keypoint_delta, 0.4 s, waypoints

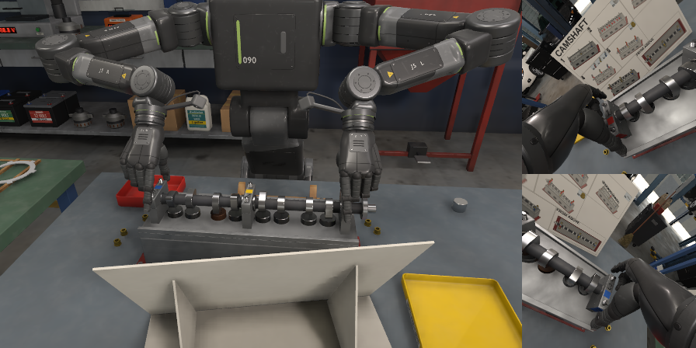R -231 425 669, -1 100 1, -12 0 -99, 72, tips 15 -12 123, 16 106 124, 6 43 74, -10 40 66, -22 39 59. L 158 425 621, 0 100 0, 12 0 99, 72, tips 15 12 123, 15 -106 124, 6 -44 74, -10 -41 66, -21 -39 59. Base. Camera 582, -1 50 86, 100 2 0

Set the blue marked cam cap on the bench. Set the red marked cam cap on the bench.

R500500500499500491501500509t499505502i499490502m500500500r500500500l500500500 L500501500499501492501500508t500493502i500505502m500500500r500500500l500500499 B500500500
